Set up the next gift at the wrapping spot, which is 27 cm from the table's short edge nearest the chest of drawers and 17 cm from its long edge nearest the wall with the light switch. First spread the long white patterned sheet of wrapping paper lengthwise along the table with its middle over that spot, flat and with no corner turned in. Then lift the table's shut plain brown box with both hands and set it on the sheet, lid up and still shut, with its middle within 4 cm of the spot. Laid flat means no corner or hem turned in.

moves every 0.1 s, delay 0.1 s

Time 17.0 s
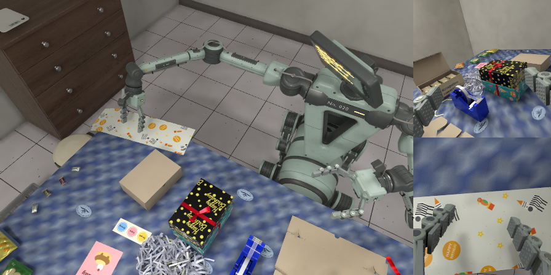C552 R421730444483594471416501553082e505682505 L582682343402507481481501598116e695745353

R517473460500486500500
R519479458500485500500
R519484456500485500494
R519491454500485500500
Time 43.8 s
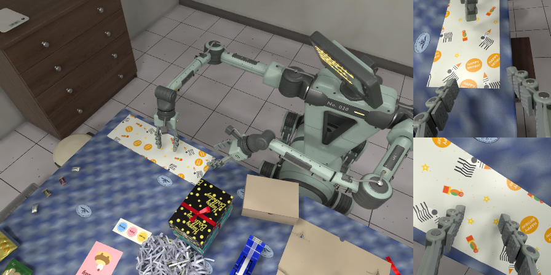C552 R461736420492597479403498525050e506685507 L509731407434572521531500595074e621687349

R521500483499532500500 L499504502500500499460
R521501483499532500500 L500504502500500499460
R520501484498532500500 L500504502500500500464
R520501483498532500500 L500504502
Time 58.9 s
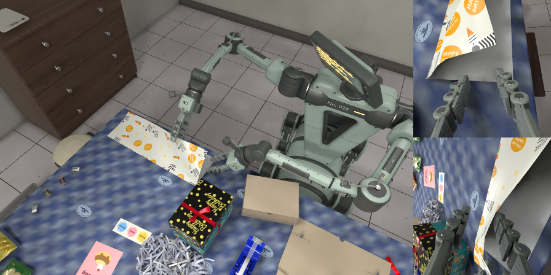C552 R472717419464569438535572560039e529690533 L506738401434572522530499595040e622692348

R498496497 L485502507
R499498499 L490504505499500501500
L495506502
L498506500
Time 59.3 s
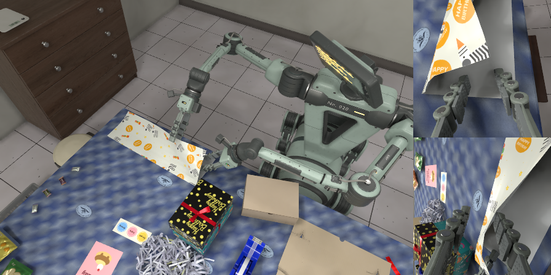C552 R471716418464570438535572560039e527690532 L501740403434572521531500595040e617692353

R500500499 L499507500
L500508500
hold
R499501500
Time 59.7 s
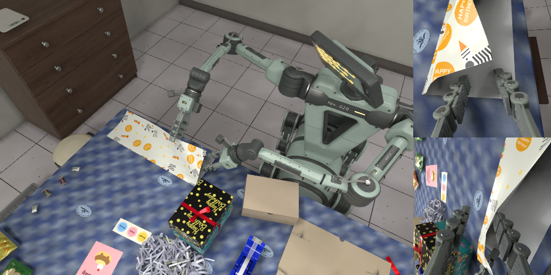C552 R471715417464569438535572560039e527690532 L500740404433571522531500595040e617693353

hold
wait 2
R495497497501500500503
R490492492501500500509e487502489
R485489485503501498500
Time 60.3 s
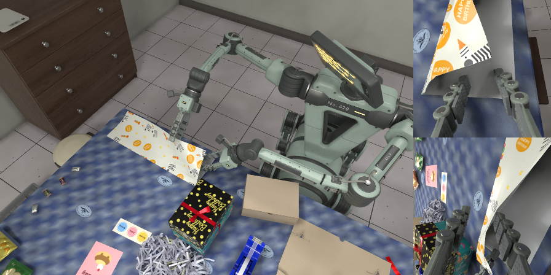C552 R471715417464570438535572560039e526690531 L500740404433571522531500595040e617693353

R481489481504501497500
R480491477505500497500
R480494476506500497508
R480498475508500496500
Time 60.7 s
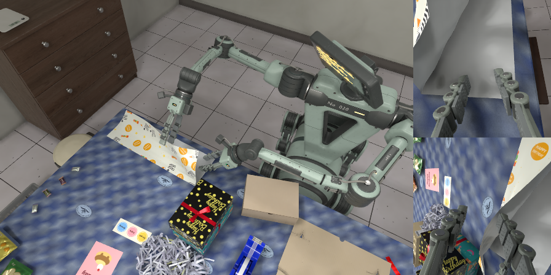C552 R463710409467574442537567564048e515688520 L500740404433571522531500595040e617694353

R480502475508500495500
R481505474508501495500
R481508474508501495506
R482511475508500496500
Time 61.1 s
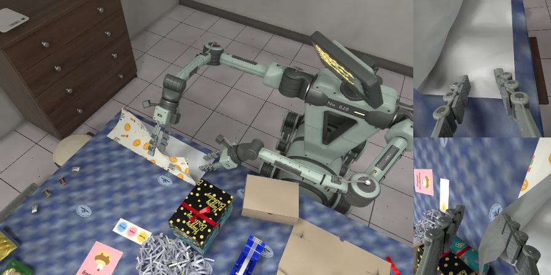C552 R455710398472583452542556572056e504685502 L500740404433571522531500595040e617693353

R483514476508500496500e486493459
R484516476508500496500
R485517476507501496500
R487521478507501496500
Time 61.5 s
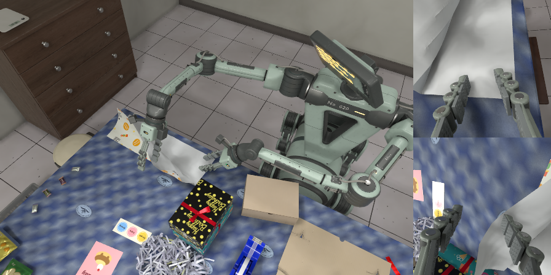C552 R448715387479590463545543578062e497682483 L500740404433571522531500595040e617693353

R488524480506500497500
R489526481506500497500
R490527482506500497500
R492527483506500497500
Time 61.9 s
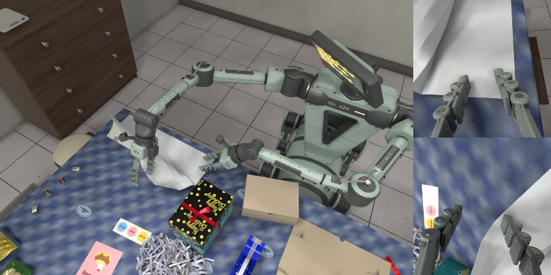C552 R443725377484595473548532582062e495682466 L500740404433571522531500595040e617693353

R493527487505500498500
R494522491503500499500
R495516494502501499500
R497510496
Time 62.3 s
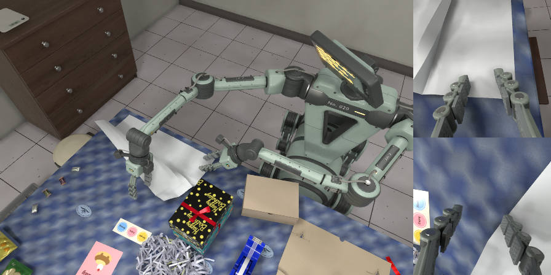C552 R441736371488597480549523584062e496684454 L500740404433571522531500595040e617693353

R498507498
hold
hold
hold
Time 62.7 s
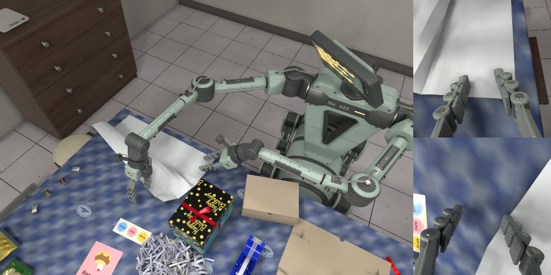C552 R440739370489598481549522584062e496685451 L500740404433571522531500595040e617693353

hold
hold
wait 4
R500502499500499501500
R500503499501499502500
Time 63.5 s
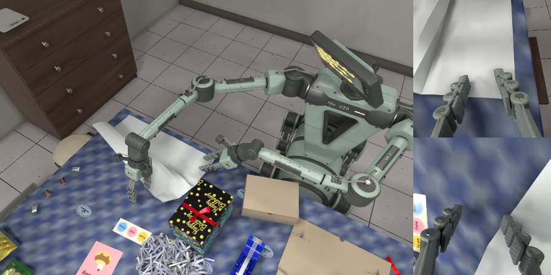C552 R440738370488597481549522584062e496685451 L500740404433571522531500595040e617693353

R500503500502500503500
R500504499502500503500
hold
R499504498
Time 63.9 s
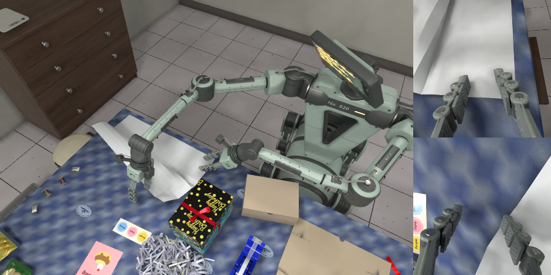C552 R440739370484597483548523585062e496685452 L500740404433571522531500595040e617693353

hold
R499504497
hold
hold
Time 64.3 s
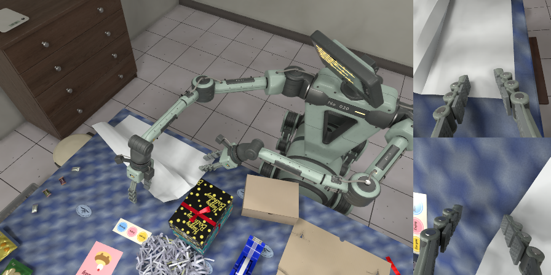C552 R440739369484597483548522585062e496685451 L500740404433571522531500595040e617693353

hold
R499504498
R498504497
R498504495
R498504494
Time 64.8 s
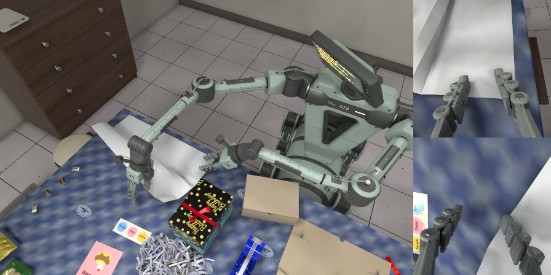C552 R440739369484597483548522585062e496685450 L500740404433571522531500595040e617693353

R497505494
R497505494
R497505493
R497505493
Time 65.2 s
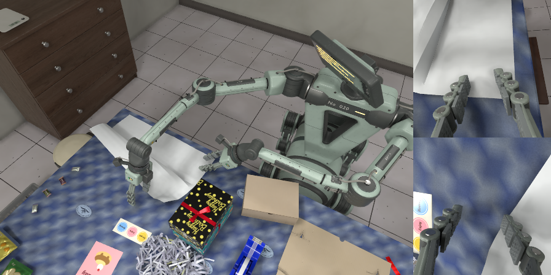C552 R440739367485597483548522585063e497685447 L500740404433571522531500595040e617693353

R498505494
R498505496
hold
hold
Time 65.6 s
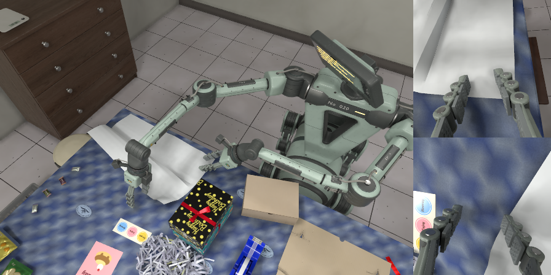C552 R439739365485597484548522585063e497685445 L500740404433571522531500595040e617693353

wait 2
R498506498
R498506496
R497507495
R497508493
R497508493
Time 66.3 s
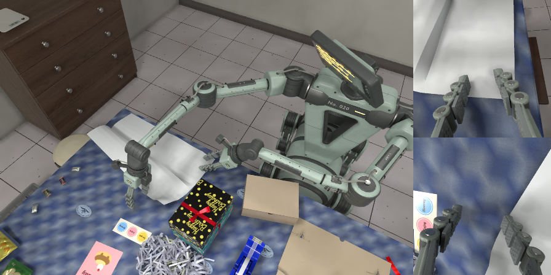C552 R439739364485597484548522585063e498685443 L500740404433571522531500595040e617693353

R497509492
R497509492
R497509493
hold
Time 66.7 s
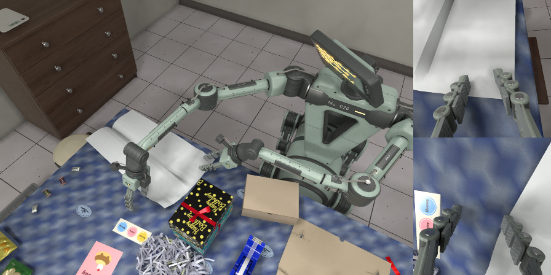C552 R438739363485598484548521585063e499685440 L500740404433571522531500595040e617693353

R497509496
hold
hold
hold
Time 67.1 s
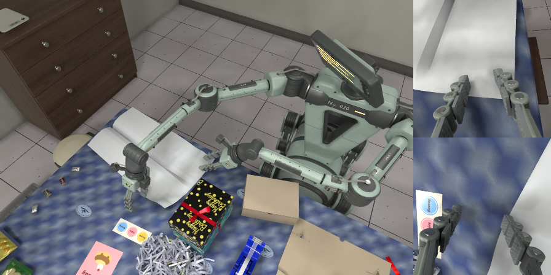C552 R438739362485598484548521585063e499685439 L500740404433571522531500595040e617693353

hold
hold
hold
hold
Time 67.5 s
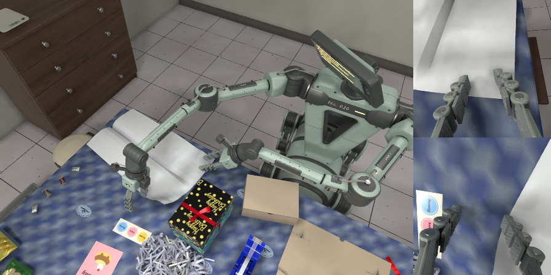C552 R438739362485598484548521585063e499685439 L500740404433571522531500595040e617693353

hold
hold
hold
R497510496
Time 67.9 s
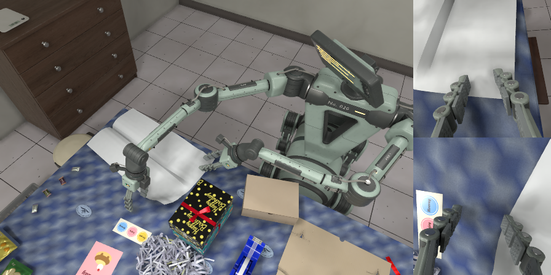C552 R438739362485598484548521585063e499685439 L500740404433571522531500595040e617693353

R496511495
R496511494
R496512494
R495513494
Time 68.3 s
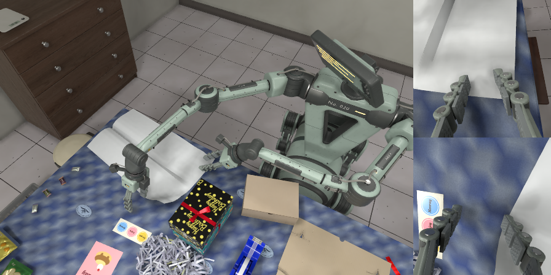C552 R438739361485598485548521585063e499685437 L500740404433571522531500595040e617693353

R495513494
hold
R496513495
hold
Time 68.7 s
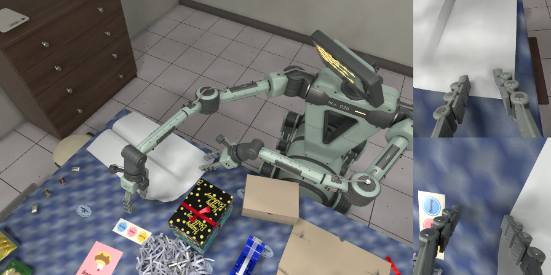C552 R438739361486598485548520585064e500685435 L500740404433571521531500595040e617693353

hold
hold
hold
hold
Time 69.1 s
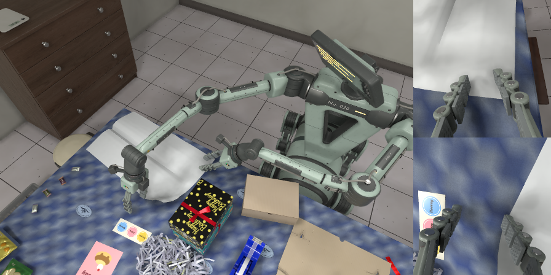C552 R438739361486598485548520585064e500685435 L500740404433571521531500595040e617693353

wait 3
R496513495
R496514495 L499509498
R495514494
R495515493 L499510499
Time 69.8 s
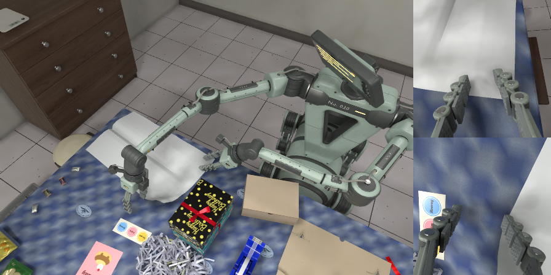C552 R438739360485598485548520585064e500685435 L500740404433571521531500595040e617694353

R495515493
hold
R495516494
hold
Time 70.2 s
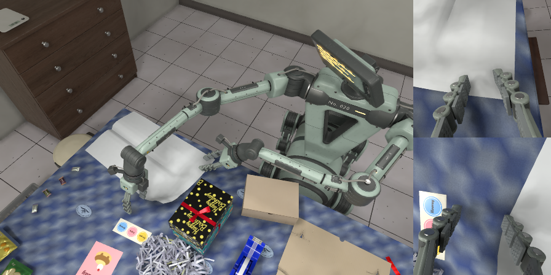C552 R438739360486598485548520586064e501685433 L500740404433571521531500595040e617694353

R495515494497501502500
hold
L500510498
hold
